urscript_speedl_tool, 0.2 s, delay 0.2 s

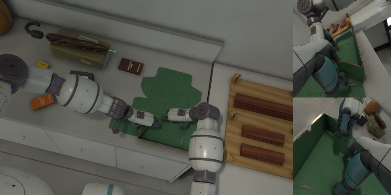R 261 1319 477, 0 100 1, -93 0 36, 57, tips 21 5 153, 21 110 155, 8 54 93. L 124 1306 447, 21 98 0, -98 21 0, 9, tips 24 -37 134, 26 -79 135, 9 -54 93. Base. Camera 1342, 8 90 42, 100 -9 0

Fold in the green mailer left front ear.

speedl(in_tool([0.000, 0.000, 0.000, 0.00, 0.00, 0.00]), a=5) # right
rq_move(133) # right
set_thumb([0.000, 0.000, 0.000]) # right
set_index([0.000, 0.000, 0.000]) # right
set_middle([0.000, 0.000, 0.000]) # right
speedl(in_tool([0.061, -0.028, 0.028, -0.03, 0.03, 0.23]), a=5) # left
rq_move(236) # left
set_thumb([-0.001, 0.006, 0.001]) # left
set_index([0.000, -0.008, 0.000]) # left
set_middle([0.000, 0.000, 0.000]) # left
set_base([0.000, 0.000, 0.00])
